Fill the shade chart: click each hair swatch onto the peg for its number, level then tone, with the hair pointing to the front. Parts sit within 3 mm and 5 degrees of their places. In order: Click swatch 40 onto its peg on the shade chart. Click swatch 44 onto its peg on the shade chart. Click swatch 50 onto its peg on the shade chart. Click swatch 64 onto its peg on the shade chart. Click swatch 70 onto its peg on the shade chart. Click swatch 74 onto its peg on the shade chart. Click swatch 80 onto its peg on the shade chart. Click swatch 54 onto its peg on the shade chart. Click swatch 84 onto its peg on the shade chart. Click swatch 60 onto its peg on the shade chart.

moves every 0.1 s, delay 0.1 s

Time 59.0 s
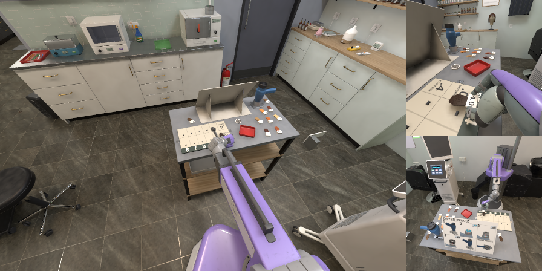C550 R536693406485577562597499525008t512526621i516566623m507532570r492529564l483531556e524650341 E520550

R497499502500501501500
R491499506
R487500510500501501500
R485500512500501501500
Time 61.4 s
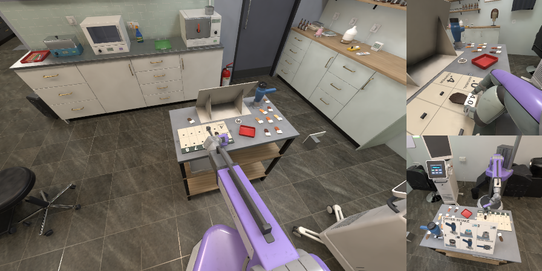C550 R528698412482577562597502526008t518526621i516566623m507532570r492529564l483531556e518654348 E520550

R500509501
R500509501
hold
hold
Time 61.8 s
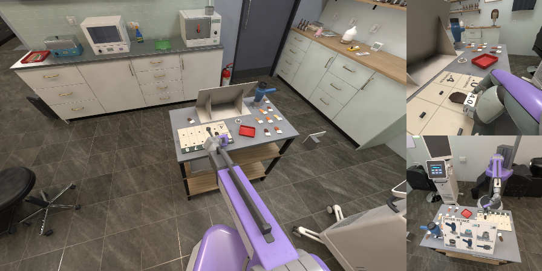C550 R529699412482576562596502526008t519526621i517566623m507532570r492529564l483531556e518655348 E520550

R500504502
R500500502
R500497502
R500495501
hold
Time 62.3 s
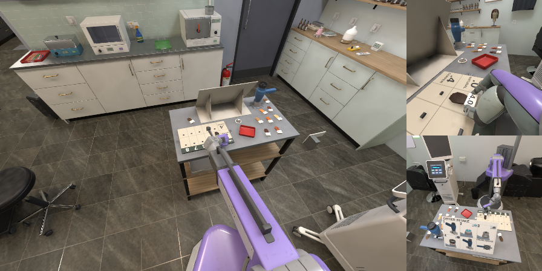C550 R529698412482577561597502526008t517526621i516566623m507532570r492529564l483531556e518654348 E520550

R500496500
hold
R500497500
hold
R501499499
hold
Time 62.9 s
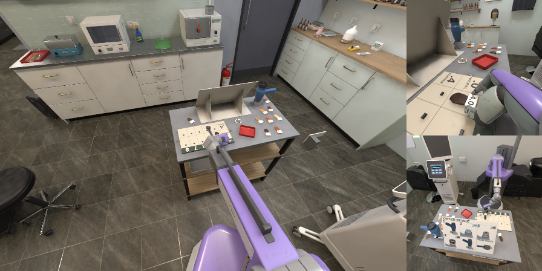C550 R528698412482577561597502526008t516526621i515566623m507532570r492529564l483531556e518653348 E520550

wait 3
Rt506539480i508457480
hold
hold
R501499499t504529488i505469489
Rt501509498i501491499r500500499
Rt500499500i500501500r500500499l499500500
Rr499500500l499500500
